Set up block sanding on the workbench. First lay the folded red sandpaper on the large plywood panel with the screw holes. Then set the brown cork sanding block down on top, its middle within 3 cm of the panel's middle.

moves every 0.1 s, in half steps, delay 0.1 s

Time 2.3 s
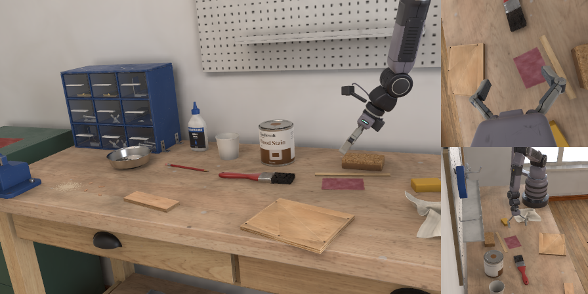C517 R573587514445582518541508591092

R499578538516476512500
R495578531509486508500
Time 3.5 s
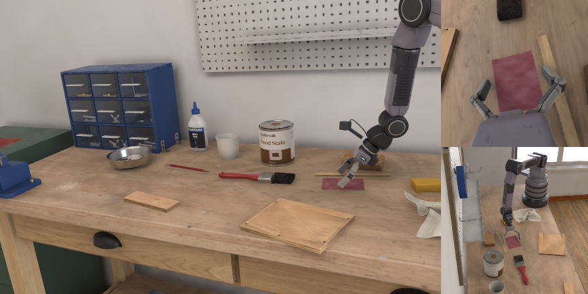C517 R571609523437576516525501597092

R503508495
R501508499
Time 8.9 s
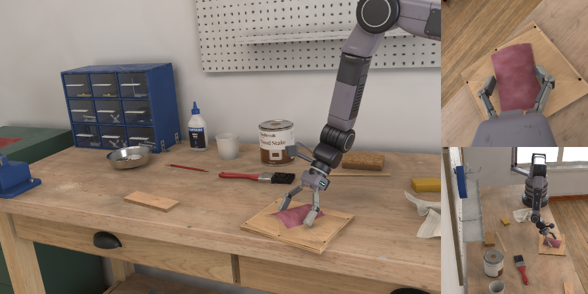C517 R533607472443576468450500587079

hold
hold
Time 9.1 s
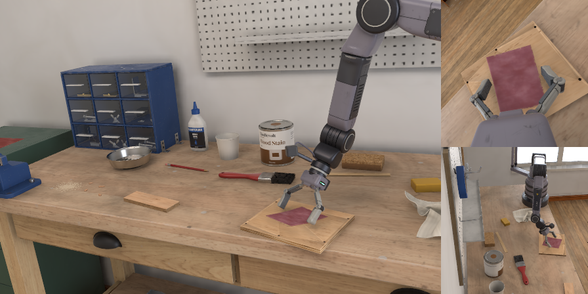C517 R533607472443576468450500587092

R501496501
R507478505
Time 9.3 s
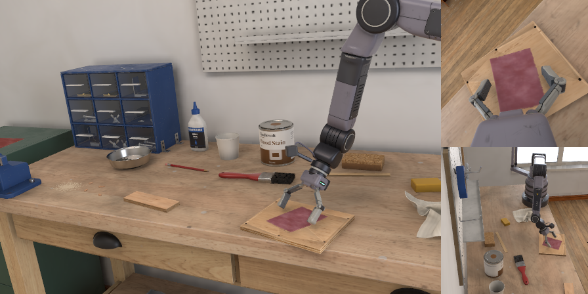C517 R533607472443576468450500587092

R515458514
R532444533500504500500
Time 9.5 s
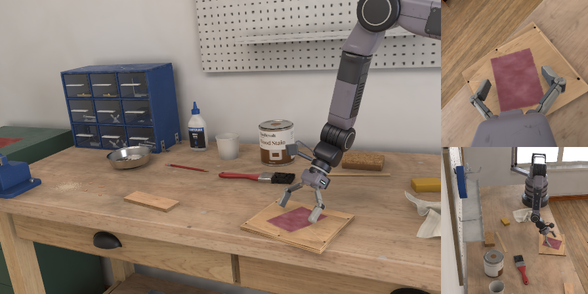C517 R534605472443576467450500587092

R551442554500508503500
R564450566500516506500
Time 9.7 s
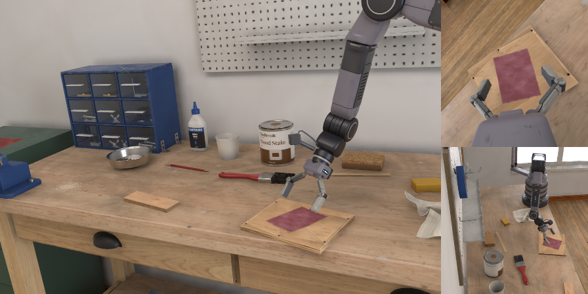C517 R537599475443576468451500587092

R571462573500526506500
R572474578500532506500
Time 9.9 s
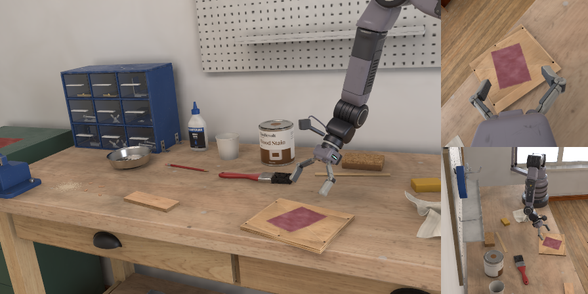C517 R543594482440574471456499590092

R575482581500534508500
R575488581500536508500
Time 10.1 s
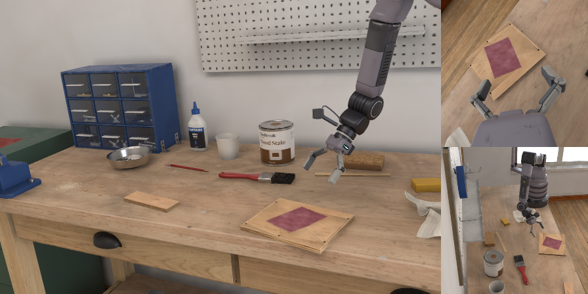C517 R553590492434573480469498595092

R574494579500538508500
R571498576500538508500
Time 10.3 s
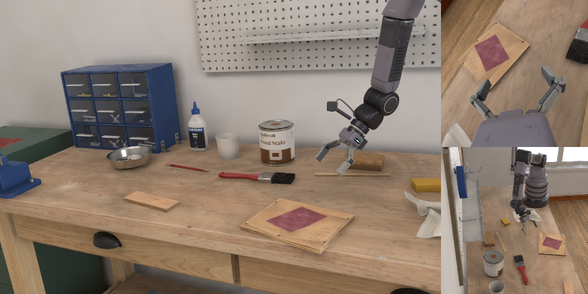C517 R559589499431571487479498598092

R571500576501538510500
R571504579501538510500
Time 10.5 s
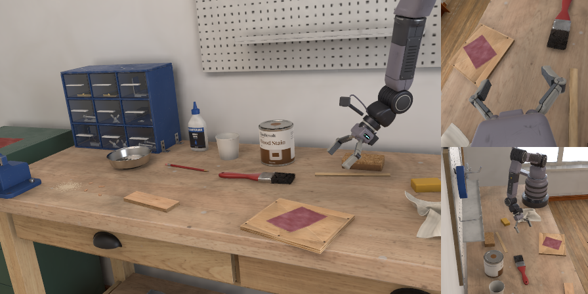C517 R566589507427568496493497600092

R571508579500536508500
R571510582500536508500
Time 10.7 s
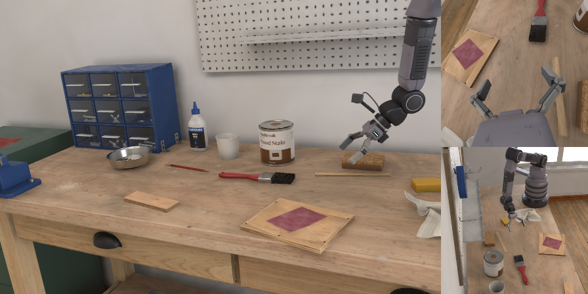C517 R576590517425565509510497599092

R571512582500536508500
R572518583500536508500
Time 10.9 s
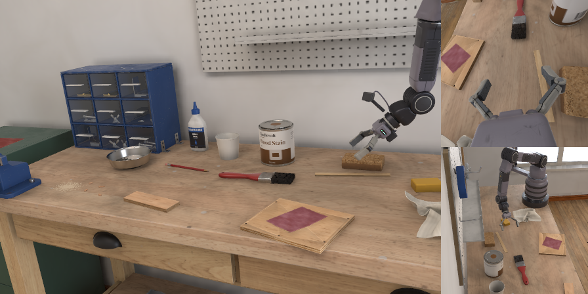C517 R583591526424563519522498597092

R569524583501532507500
R561530580501524504500
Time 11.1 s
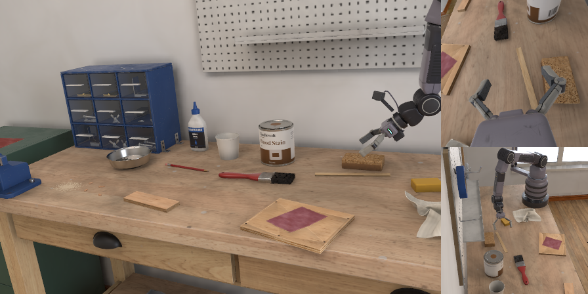C517 R589592532425561526532499595092

R550532571500516503500
R533534551500510503500
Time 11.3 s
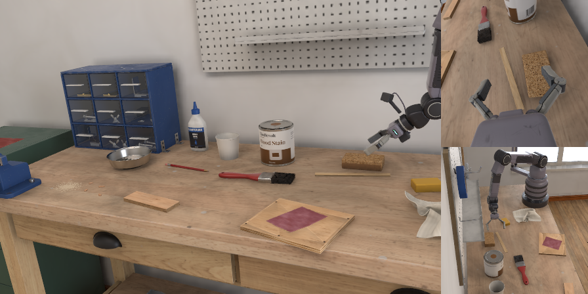C517 R595595541427559533540500591092

R514534533
R505522517
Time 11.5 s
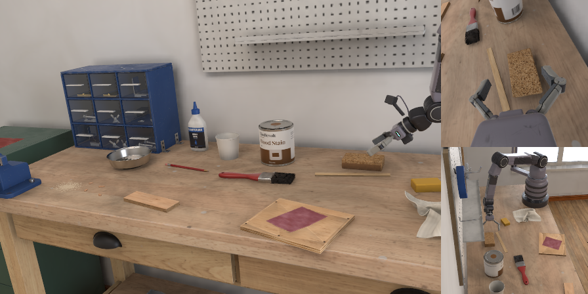C517 R599600548427559536544500590092

hold
R500500500
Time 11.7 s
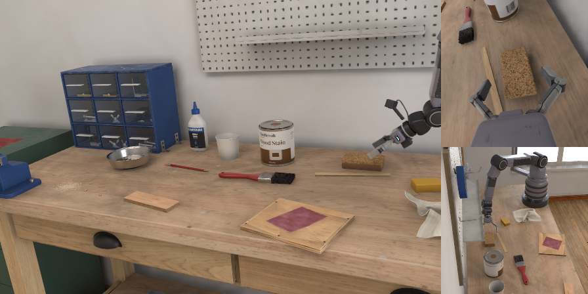C517 R600601549427559536544500590092

hold
R497502500
R493510501
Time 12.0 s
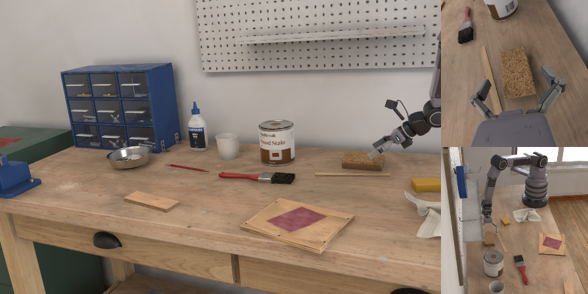C517 R600601549427559536544500590092

R487520504
R484528506
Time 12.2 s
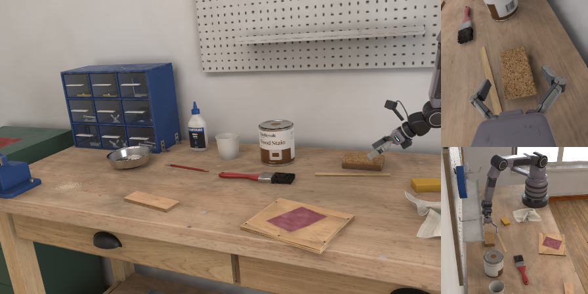C517 R599602549427559536544500590092

R483530508
R484526506
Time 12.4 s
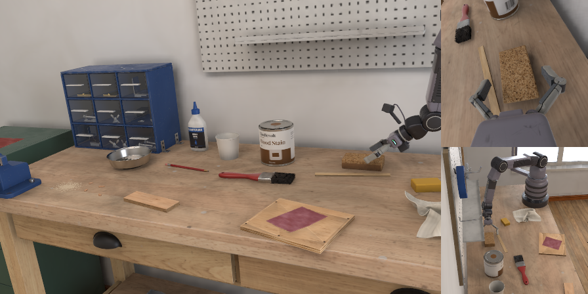C517 R597606550427559536544500590092

R489520502
R496510501
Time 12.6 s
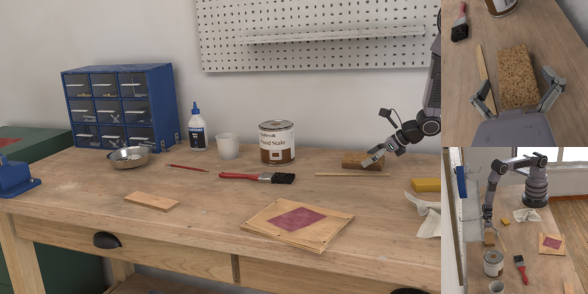C517 R596608551427559536544500590092

R499504501
hold
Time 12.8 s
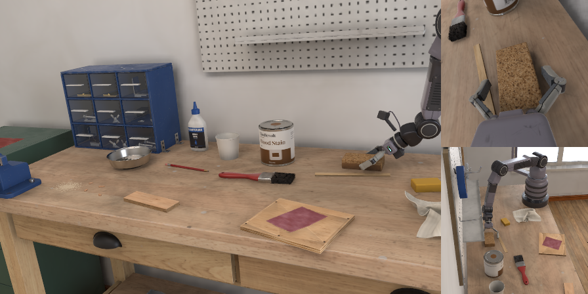C517 R595609551427559536544500590092

hold
R500500500500500500460
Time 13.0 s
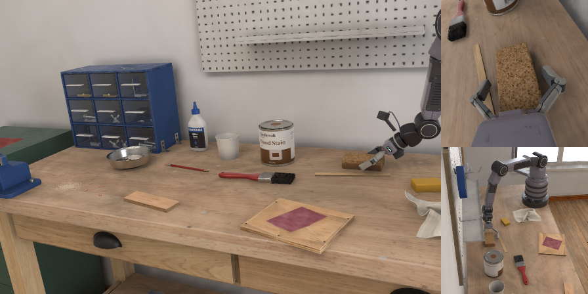C517 R595609551427559536544500590092

R500500500500500500460
R500500500500500500460
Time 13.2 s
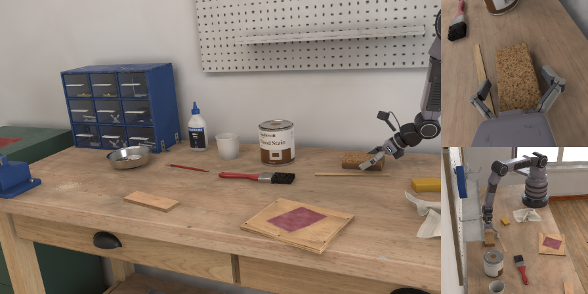C517 R595609551427559536544500590090

R500500500500500500460
R500500500500500500460
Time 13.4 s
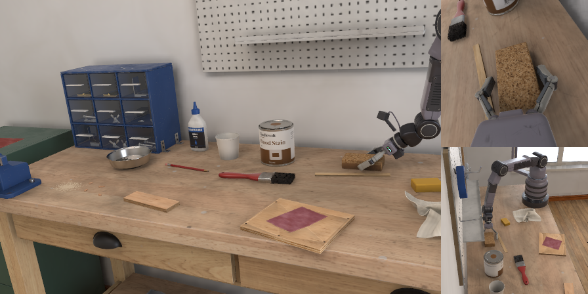C517 R595609551427559536544500590071

R500500500500500500460
R500500500500500500460
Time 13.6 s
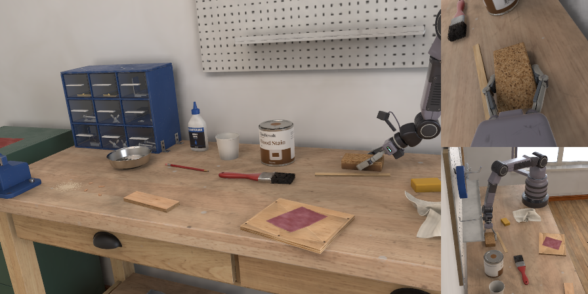C517 R595609551427559536544500590062

R500500500500500500490
R499496499500498500490
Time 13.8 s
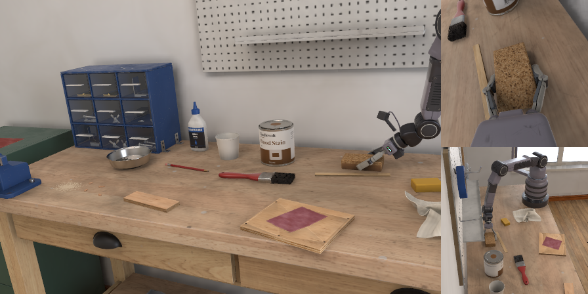C517 R595609551427559536544500590061

R495478494500498500490
R487456485500496500500
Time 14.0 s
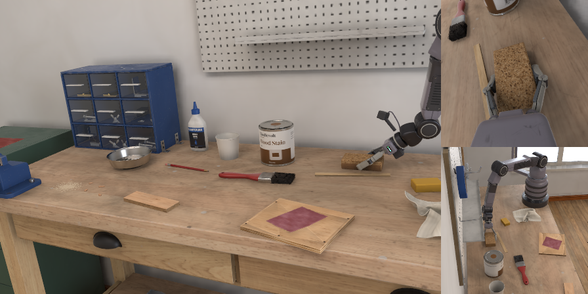C517 R595609551427559535544500590061

R469444463499492499500
R454442442496486498500
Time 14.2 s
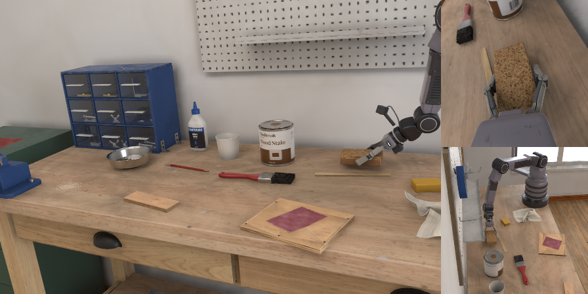C517 R593603549427559534542500591061

R442450426494480500500
R435460418494474500500
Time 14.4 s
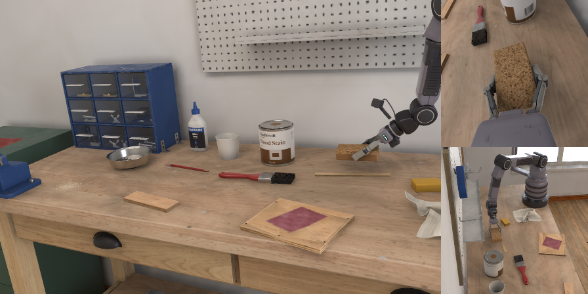C517 R586596540425560527535502594061

R431470414497470500500
R431476414497466500500
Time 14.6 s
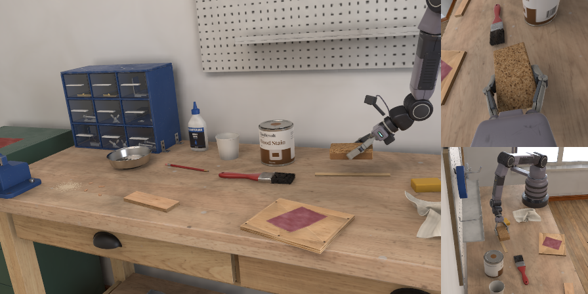C517 R581594533423560521528503596061

R430484413499464501500
R431488414500462500500
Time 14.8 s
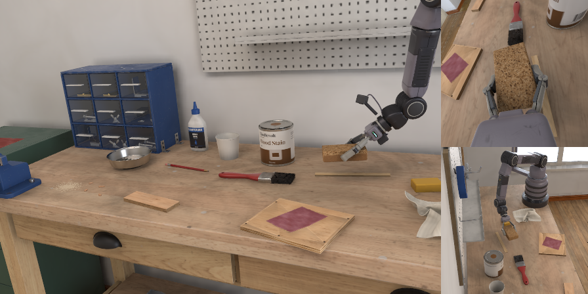C517 R573591524421561511516503599061

R433492413501462501500
R433496413501462501500
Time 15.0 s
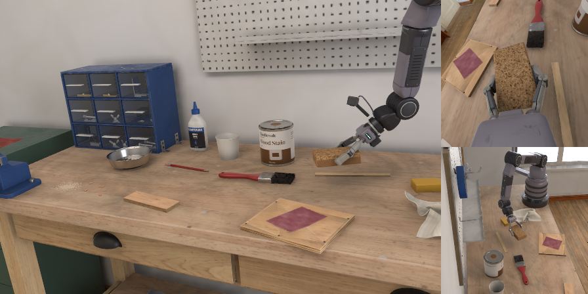C517 R566590514420561500502503600061

R433502413501462501500
R431506414501462501500
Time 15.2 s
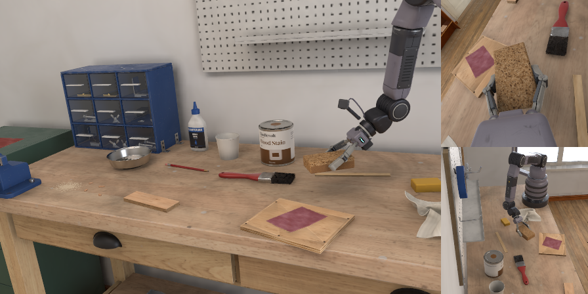C517 R557590503421560487485502599061

R432510416503462503500
R434514414503462503500
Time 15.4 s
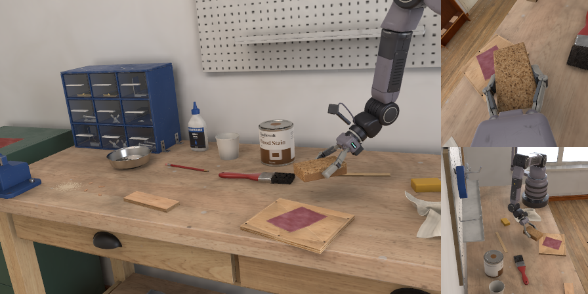C517 R550591494423560476471501596061

R437520417503466503500
R439526423501470504500
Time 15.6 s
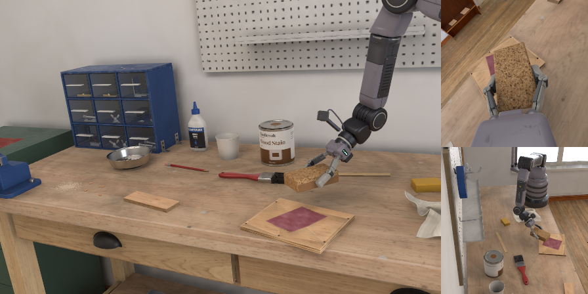C517 R545593487426559469462500592061

R450532435500476503500
R462538451500484500500
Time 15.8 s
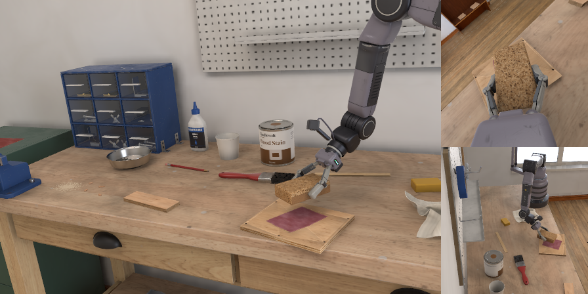C517 R539596479428558462452499588061

R475538469499490499500
R487534482
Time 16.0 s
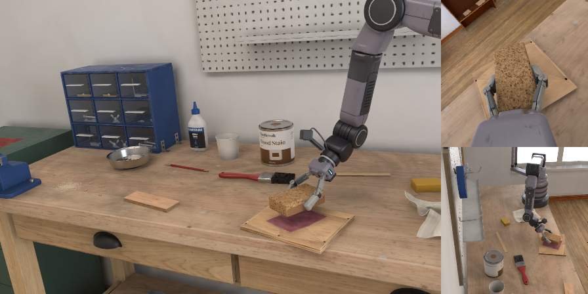C517 R535600474431559458448499585061

R496520493
hold
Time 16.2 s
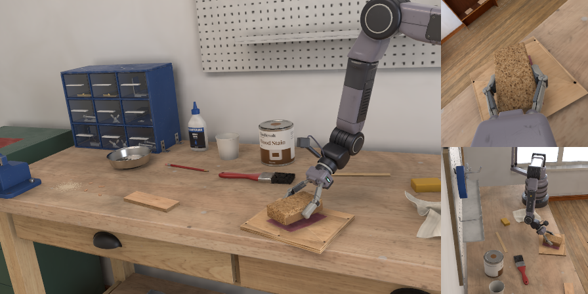C517 R534603473431559457447500585061

hold
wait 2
R500502500
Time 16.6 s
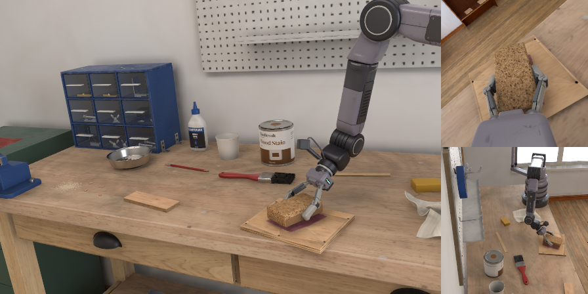C517 R534603473431559457447500585061

R500506500
R500510500
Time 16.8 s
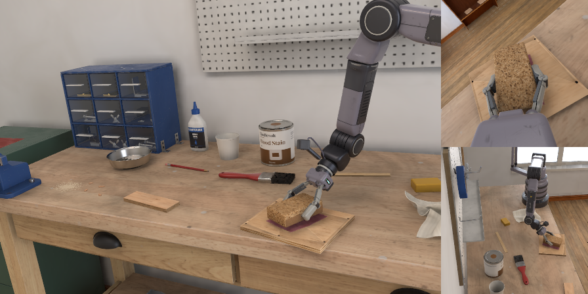C517 R534604473431559457447500585061

R500510500
R500510500
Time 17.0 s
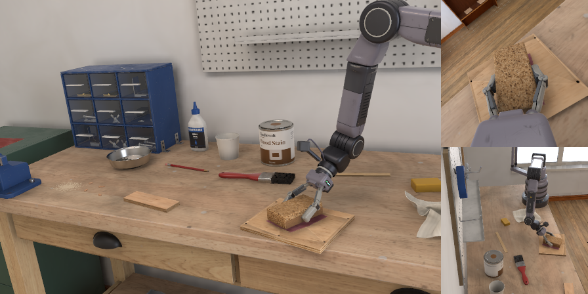C517 R534605473431559457447500585061

R500510500
R501510501
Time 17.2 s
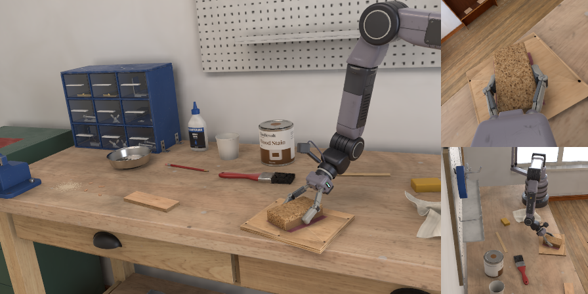C517 R534606473431559457447500585061

R501510501
R500500500
